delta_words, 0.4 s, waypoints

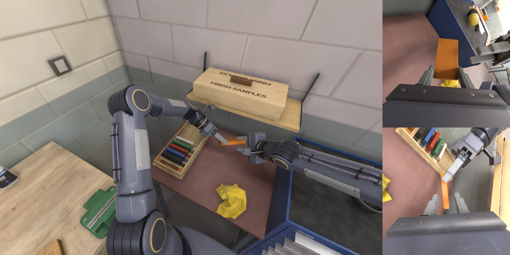R 211 529 433, -34 63 70, -7 -76 64, 40. L 151 578 492, 76 56 -33, 11 -61 -79, 57. Base. Camera 776, 0 70 71, 100 0 0

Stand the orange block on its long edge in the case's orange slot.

R right 0 L left 9 up 8 near 3 tipnear 3 cw 1 tipright 1 close 10 B500500500
